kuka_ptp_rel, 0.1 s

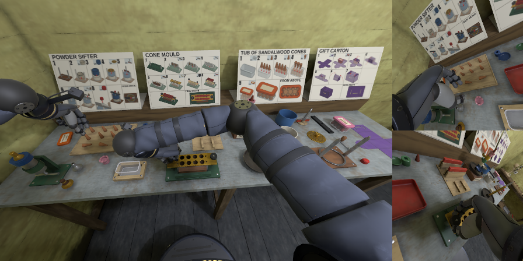R joints 89 -9 -98 89 72 -115 152, 443 71 84, 0 0 -100, 55 -84 0, 19, tips 10 29 124, 25 63 125, 7 64 125, -10 43 56, -22 42 51. L joints 107 76 -97 115 -114 78 -120, 521 378 209, 1 0 -100, -95 -33 0, 22, tips 15 -29 124, 24 -65 126, 6 -66 125, -10 -40 66, -21 -39 59. Torso joints 614. Base. Camera 131 -8 549, 71 -7 -70, -10 -100 0

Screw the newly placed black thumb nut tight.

R: PTP_REL {A1 -0.06, A2 -0.08, A3 -0.01, A4 -0.03, A5 -0.03, A6 -0.01, A7 0.07}
R: GRIP(4.4)
R: SET_thumb({thumb_x -6.9, thumb_y -13.1, thumb_z 7.1})
R: SET_index({index_x 1.5, index_y 6.4, index_z 2.9})
R: SET_middle({middle_x 0.8, middle_y 6.4, middle_z 3.4})
L: GRIP(22.3)
